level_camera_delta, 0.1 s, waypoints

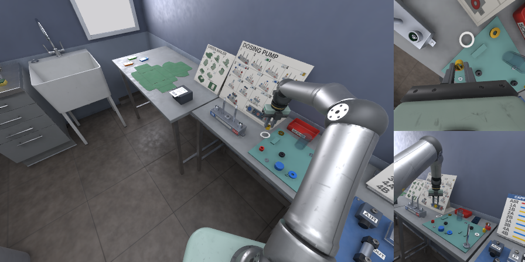R 381 598 588, 0 100 0, 100 0 -4, 21. Base. Camera 729, 0 74 67, 100 0 0

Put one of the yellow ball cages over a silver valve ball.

R472500517500501499495 B500500500
